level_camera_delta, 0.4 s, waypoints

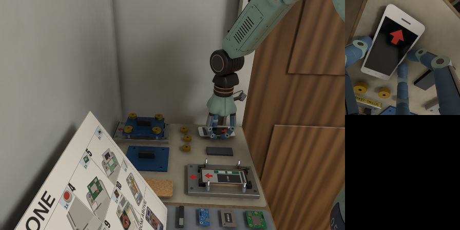R 163 502 745, 1 100 -1, 6 -1 -100, 45, tips 0 -59 147, 13 8 147, -14 8 146. Base. Camera 519, 1 50 86, 100 -2 0

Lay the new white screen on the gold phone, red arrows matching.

R499470496500521500483t500507500i500498500m501498500 B500500500
